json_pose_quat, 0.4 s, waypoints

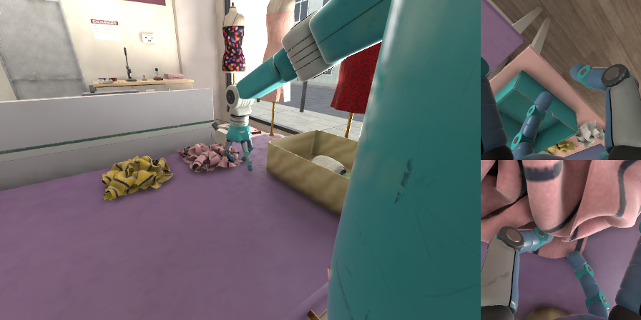R 482 -636 813, 4 -2 -100, -57 -82 -1, 24, tips 0 -19 123, 96 0 108, 0 19 123, -96 0 108. L 267 267 1101, 1 1 -100, -94 33 -1, 30, tips 0 22 123, 95 0 110, 0 -21 123, -93 0 111. Base. Head -58 25. Camera 125 -78 1116, 48 -77 -42, -85 -53 0
{"right": {"position": [0.482, -0.636, 0.813], "rotation": [0.001, 0.954, -0.298, 0.023], "gripper": 0.024, "thumb": [0.000, -0.019, 0.123], "index": [0.096, 0.000, 0.108], "middle": [0.000, 0.019, 0.123], "ring": [-0.096, 0.000, 0.108]}, "left": {"position": [0.267, 0.267, 1.101], "rotation": [0.008, -0.579, 0.815, 0.000], "gripper": 0.030, "thumb": [0.000, 0.022, 0.123], "index": [0.095, 0.000, 0.110], "middle": [0.000, -0.021, 0.123], "ring": [-0.093, 0.000, 0.111]}, "base": [0.000, 0.000, 0.000], "head": [-1.012, 0.436]}

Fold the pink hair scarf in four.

{"right": {"position": [0.482, -0.636, 0.810], "rotation": [0.000, 0.955, -0.297, 0.023], "gripper": 0.000, "thumb": [0.000, 0.002, 0.117], "middle": [0.000, 0.003, 0.119], "ring": [-0.096, 0.000, 0.109]}, "left": {"position": [0.267, 0.266, 1.102], "rotation": [0.008, -0.582, 0.813, -0.001], "index": [0.097, 0.000, 0.108], "ring": [-0.096, 0.000, 0.108]}, "base": [0.000, 0.000, 0.001], "head": [-1.010, 0.437]}
